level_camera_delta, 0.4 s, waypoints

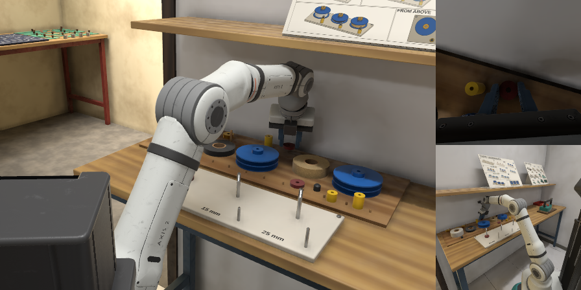R 209 407 1019, 11 89 45, 97 0 -22, 32. Base. Camera 438, 1 38 92, 100 -3 0

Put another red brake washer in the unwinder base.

R429460370505482498490 B500500500
